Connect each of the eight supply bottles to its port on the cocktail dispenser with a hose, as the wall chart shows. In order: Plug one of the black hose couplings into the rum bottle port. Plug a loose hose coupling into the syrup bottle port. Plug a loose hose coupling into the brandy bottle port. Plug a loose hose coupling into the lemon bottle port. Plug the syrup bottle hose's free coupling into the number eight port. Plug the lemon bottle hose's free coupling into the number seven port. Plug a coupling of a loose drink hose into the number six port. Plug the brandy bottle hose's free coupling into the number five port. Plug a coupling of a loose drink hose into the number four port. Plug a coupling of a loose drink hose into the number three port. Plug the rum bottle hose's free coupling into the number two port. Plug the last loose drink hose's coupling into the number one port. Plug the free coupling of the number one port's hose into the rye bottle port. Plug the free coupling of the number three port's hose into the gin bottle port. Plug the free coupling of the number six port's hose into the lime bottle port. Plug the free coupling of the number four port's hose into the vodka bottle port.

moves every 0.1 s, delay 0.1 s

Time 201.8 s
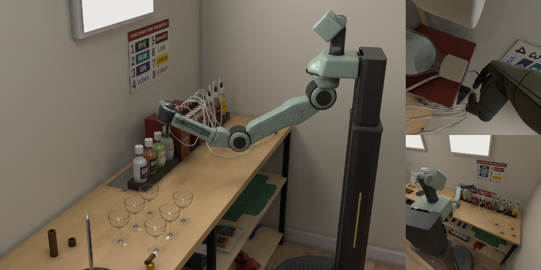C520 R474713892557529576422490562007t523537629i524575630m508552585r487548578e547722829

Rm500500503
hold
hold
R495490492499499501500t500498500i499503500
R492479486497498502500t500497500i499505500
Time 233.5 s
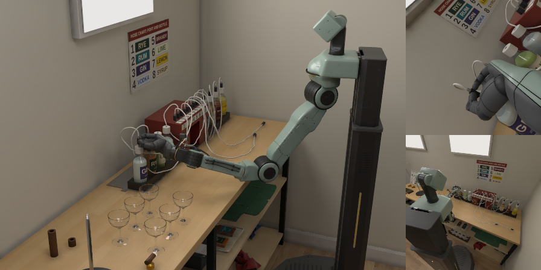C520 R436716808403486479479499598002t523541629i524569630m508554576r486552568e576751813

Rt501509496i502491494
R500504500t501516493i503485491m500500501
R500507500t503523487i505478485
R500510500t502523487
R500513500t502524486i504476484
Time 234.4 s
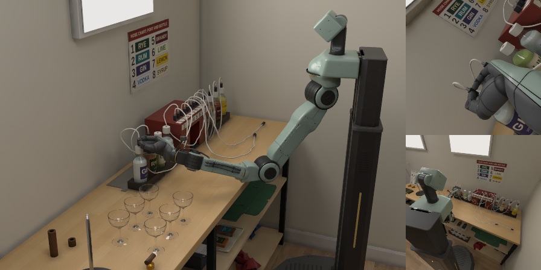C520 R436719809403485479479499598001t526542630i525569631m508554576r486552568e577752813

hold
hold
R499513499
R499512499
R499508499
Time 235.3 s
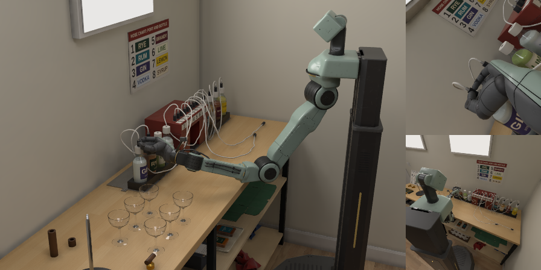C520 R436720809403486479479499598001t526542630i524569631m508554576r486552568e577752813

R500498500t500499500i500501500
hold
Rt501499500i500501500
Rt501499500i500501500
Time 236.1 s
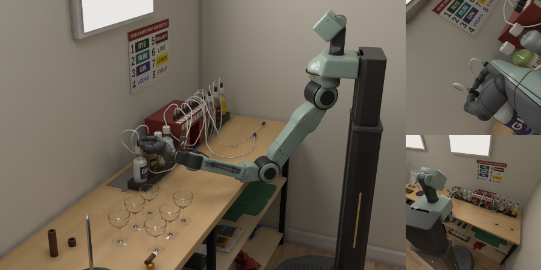C520 R436719808403486479479499598010t525535629i524576630m508553580r486550571e577752813

Rt498502500i500500501m500500507r501499506
Ri500499500m500500506r501499505
Rm500500503r501498505
Rt499501500m500500503r500499503
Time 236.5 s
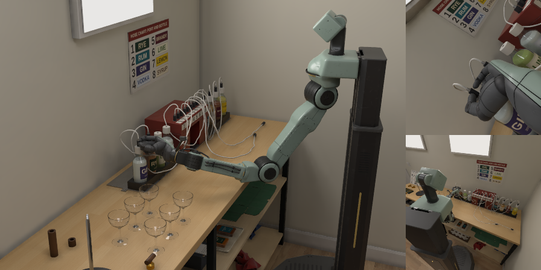C520 R436719808403486479479499598008t523537629i524576630m508552588r487549578e577752813

Rm499501503
R503500501t500497500i500503500
R514497503500500499500t500497500
R523493505501501497500
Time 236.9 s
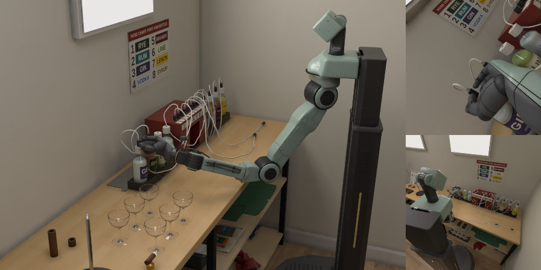C520 R437719809403487479479499598009t522536629i524577630m507553590r487549580e577752813

R521486506504501493500i500502500m500500499
R514481505506500489500i499501500
R511477506507500487500
R512472508508499487500
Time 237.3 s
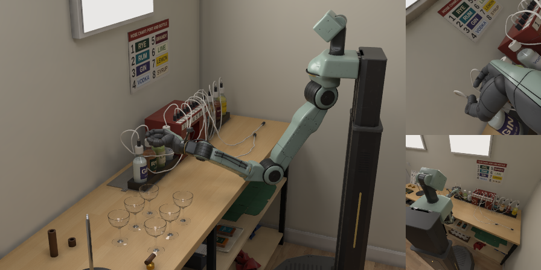C520 R446712811402503480480495598012t522534629i523579630m507553590r487549580e582755814

R515466512508499487500
R518463518509499487500
R521463524510498487500
R524466530509497488500
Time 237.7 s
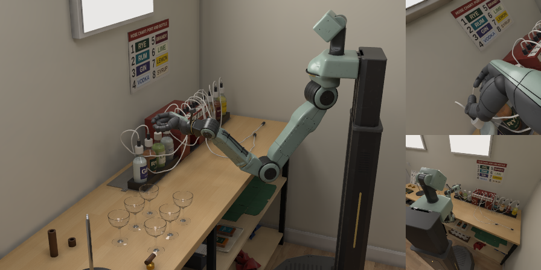C520 R453699817405522479476488596012t522534629i523579630m507553590r487549580e578753815

R526470534509497488500
R527476538509497489500
R528482541509498490500
R528487542508498491500
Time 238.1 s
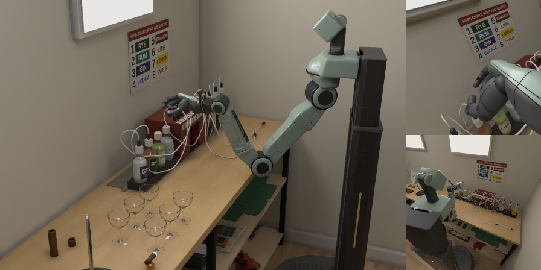C520 R465688833411541479469480593012t522534629i523579630m507553590r487549580e571749821

R529492542507497492500
R529496543507497492500
R529498543507498493500
R529501543507498493500
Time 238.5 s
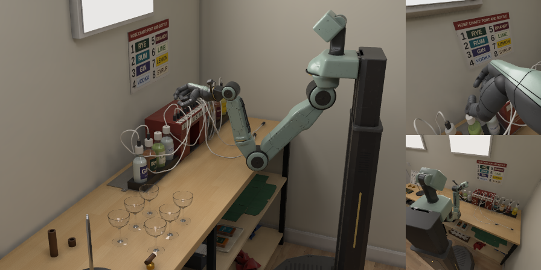C520 R478685851418553481463474589012t522534629i523579630m507553590r487549580e569747833

R530504542506498493500
R530505542506498493500
R530507542506498493500
R530508541506497494500
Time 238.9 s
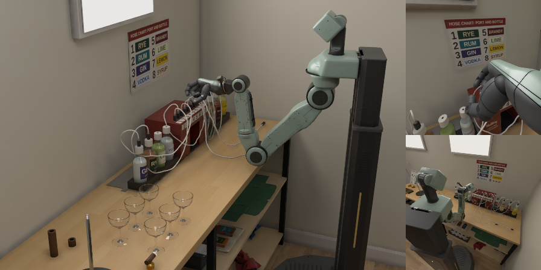C520 R492688870424563484457469585012t522534629i523579630m507553590r487549580e571747847

R530509541506497494500
R530510541506498494500
R531511540506498494500
R531512539505498493500
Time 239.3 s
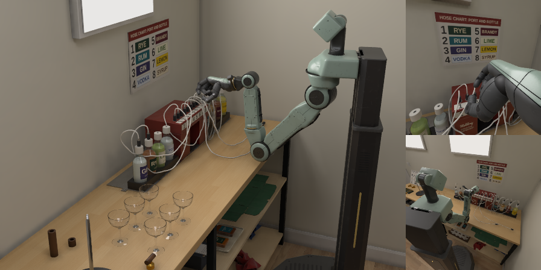C520 R505692888430571488451465580012t522534629i523579630m507553590r487549580e579748861

R531512539505498493500
R531513539506498494500
R532513539506498494500
R532513538506498493500
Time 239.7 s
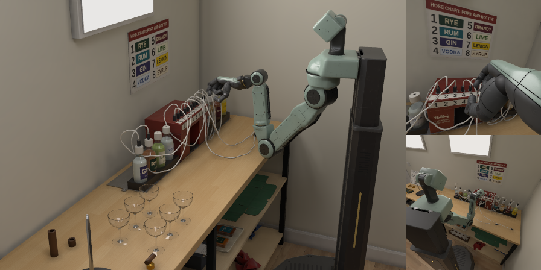C520 R520698905438578492445464575012t522534629i523579630m507553590r487549580e589749873

R532514537506498493500
R531514537506498493500
R531514537506498493500
R532514537506498492500
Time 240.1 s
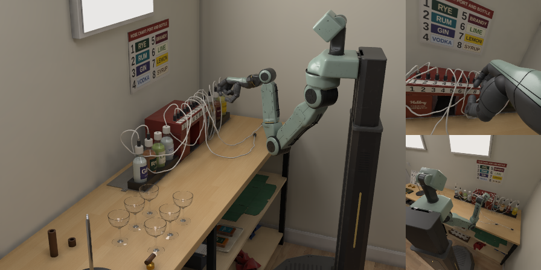C520 R534704922446584497438463570012t522534629i523579630m507553590r487549580e600750881

R532514537506498492500
R532514537506498492500
R531515537506498492500
R531515537506498492500
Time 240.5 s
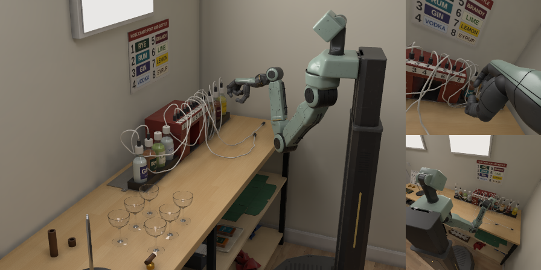C520 R549711939457590503432465564012t522534629i523579630m507553590r487549580e610749887

R531516538507499491500
R530516538507499491500
R529517537506498491500
R528518537506498491500
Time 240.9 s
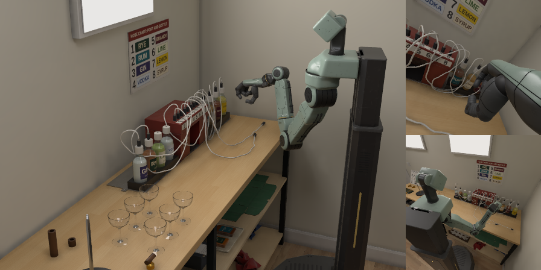C520 R563718955469594511425468559012t522534629i523579630m507553590r487549580e617748892

R527519538506498491500
R526520538506499491500
R525522538506499491500
R524523538506498490500
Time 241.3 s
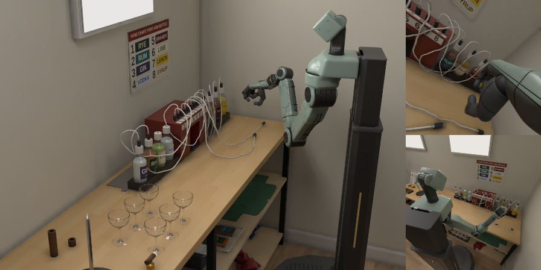C520 R577729975483597518419475553012t522534629i523579630m507553590r487549580e624745897

R523524538506498490500
R521526538507499490500
R520528538507499490500
R519529537506498490500
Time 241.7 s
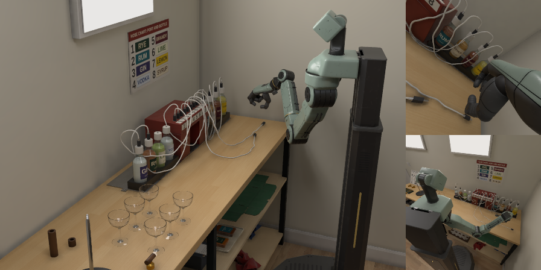C520 R586739990495597525415483549012t522534629i523579630m507553590r487549580e626743899

R517531536506498490500
R515534533507498489500
R512536529508497488500
R508532520507497489500
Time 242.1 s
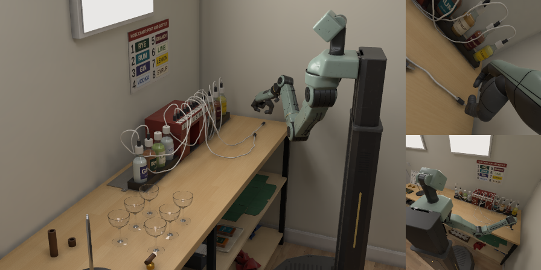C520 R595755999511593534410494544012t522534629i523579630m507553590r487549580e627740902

R503525511506498491500
R500513504504499494500
hold
hold
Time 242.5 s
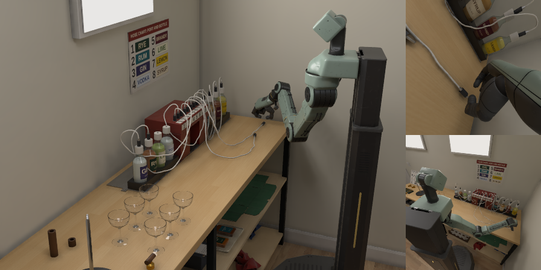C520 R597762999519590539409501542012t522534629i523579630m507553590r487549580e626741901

hold
R499510500
R498519500
R499521500501501501500
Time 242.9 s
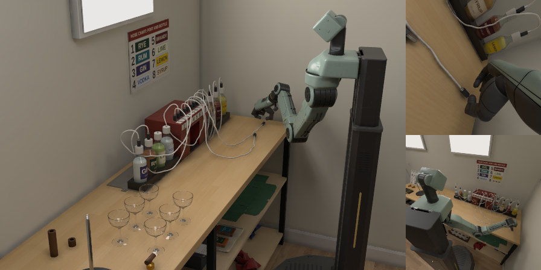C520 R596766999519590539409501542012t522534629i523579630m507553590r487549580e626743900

R499516500
R500513499
R500509500
R500505500
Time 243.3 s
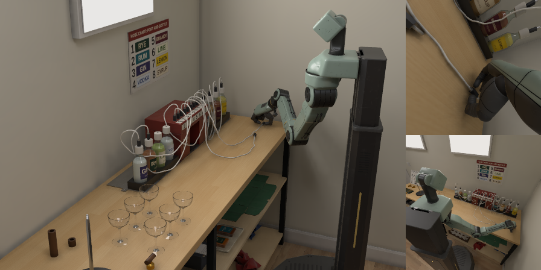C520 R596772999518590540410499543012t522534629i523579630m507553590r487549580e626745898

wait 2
Rt500502500i500499501
Rt500505500i500496501
hold
Ri501495500
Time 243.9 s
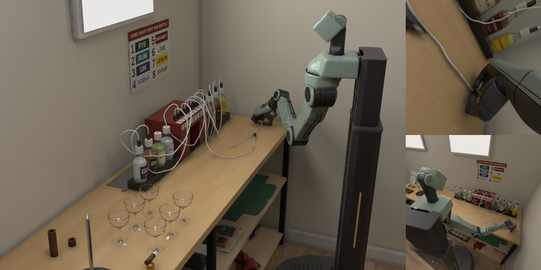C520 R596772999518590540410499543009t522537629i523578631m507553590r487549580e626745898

Ri501495500
Ri501495500
Rt500501500i500495500
Rt500502500i499500500
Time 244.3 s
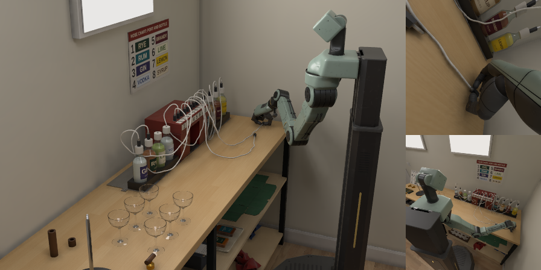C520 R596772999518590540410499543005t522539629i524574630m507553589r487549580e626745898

Rt500501498i500497498m500500499r500500499
Rt501506496i501493497m501500496r500500496
Rt501509495i502489495
Ri502491496m500500496r500500496
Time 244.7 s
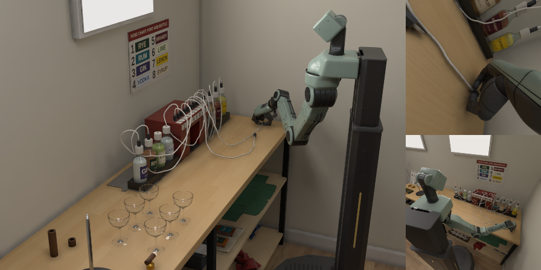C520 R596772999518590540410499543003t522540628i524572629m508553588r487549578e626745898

Rt502510496i502490496m500500496r500500497
Rm500500496r500500497
Rm500500496r500501497
R500500499t501510496m500500496r500501497
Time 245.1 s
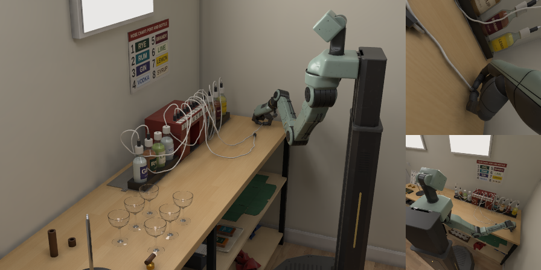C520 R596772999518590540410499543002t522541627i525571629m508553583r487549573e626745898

R499489497497501504500
R496475493495502509500m500500497r500501497
R491463484493503512500t501509496i501491496m500501497r500501497
R485461475492504514500t501507497i501492497
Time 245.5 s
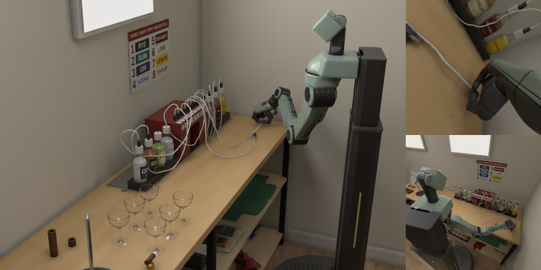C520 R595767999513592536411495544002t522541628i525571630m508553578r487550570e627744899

R481462470492504514500t502509496i502491495m500501498r500501498
R480465466492503513500t502510496i502490495
R479467465492503512500
R478468464492502512500t501511495i501489494
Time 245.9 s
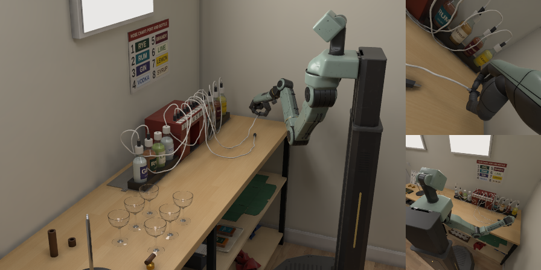C520 R587751996495596526416482551002t523541628i525570630m508554576r487551567e627745897

R478470463492502512500
R478471462493502511500
R477471462493502511500
R476472461492502512500
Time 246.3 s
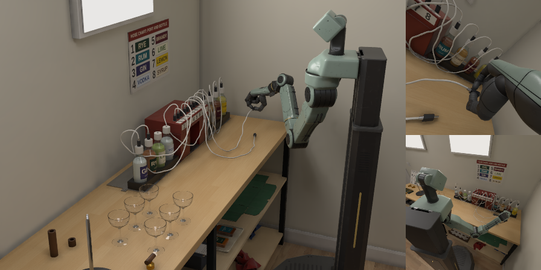C520 R575736977478596516422472557002t522541628i524570630m508554575r487551567e624748893

R476473461492503512500
R475473462492502511500
R475473462493502511500
R474474462493502512500
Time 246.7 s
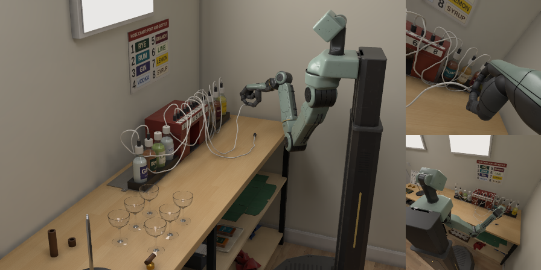C520 R564723960462592508430466563002t522541628i524570630m508554575r487551567e621750890

R473475463492502512500
R472476463492502511500
R471477463493503511500
R470478464493503511500
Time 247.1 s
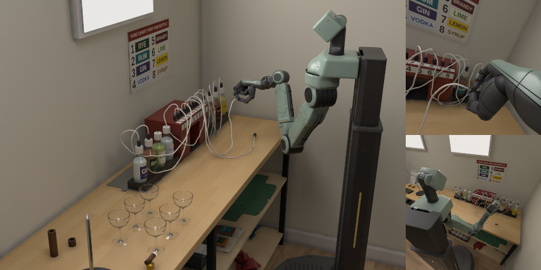C520 R553713946449586501438462569002t522541628i524570630m508554575r487551567e617752887

R469479464493502511500
R468480464493502511500
R467482465493503511500
R466483465493503511500
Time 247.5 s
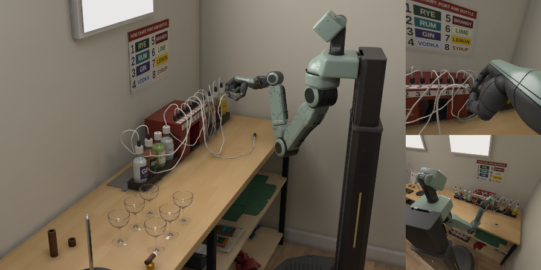C520 R539704930435576495448460575002t522541628i524570630m508554575r487551567e610753882

R465485464493503511500
R464486464494503511500
R464488464494503510500
R464489464493503510500
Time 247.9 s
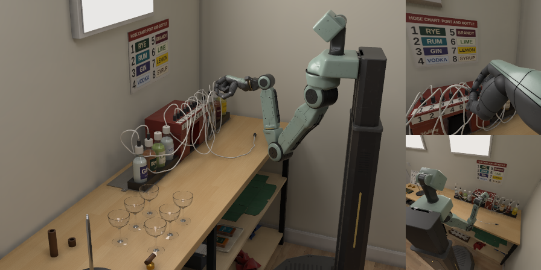C520 R523696914423564492458460582002t522541628i524570630m508554575r487551567e601755873

R463491464493503510500
R462493464494503510500
R462495463494503510500
R463497463493504511500
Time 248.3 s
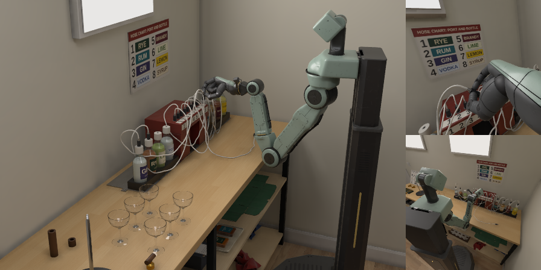C520 R506692898415551490468463587002t522541628i524570630m508554575r487551567e592757861

R463500462493504511500
R463502462493504510500
R464504461493504510500
R464507461493504511500
